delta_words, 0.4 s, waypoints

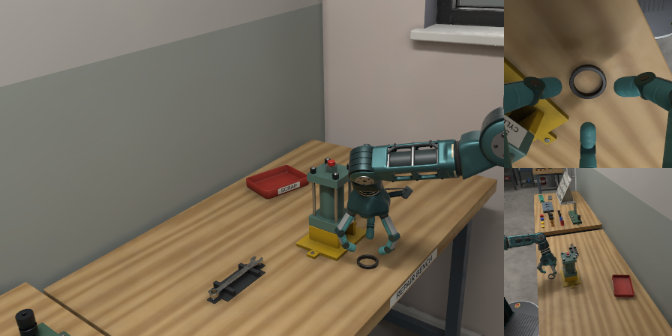R 216 680 1054, 0 100 0, -30 0 -95, 59, tips 0 -38 144, 33 19 144, -33 19 144. Base. Camera 729, -3 41 91, 100 7 0

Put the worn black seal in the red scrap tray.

R down 39 near 1 tipaway 0 open 1t500500500i500500500m500500500 B500500500
